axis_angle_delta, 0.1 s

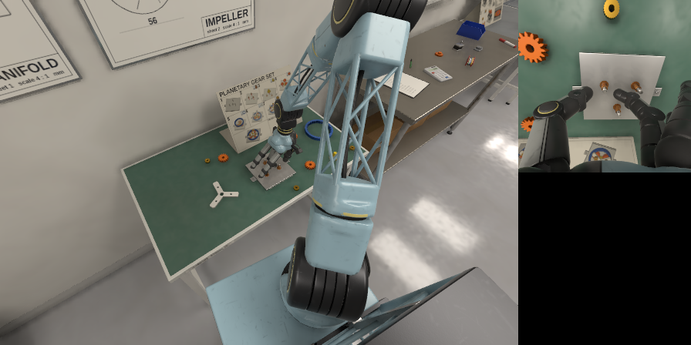R 580 -212 61, -1 5 -100, -15 99 5, 36, tips 0 -33 177, 30 124 157, 0 26 178, -30 124 157. Camera 7 171 868, 55 -27 -79, -44 -90 0

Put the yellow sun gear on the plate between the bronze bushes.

position: -0.5 -2.3 2.6; rotation: 0.05 0.17 0.98 0.4; gripper: 3.1; thumb: 0.0 0.4 -0.1; middle: 0.0 0.0 0.0; ring: 0.0 0.0 0.0
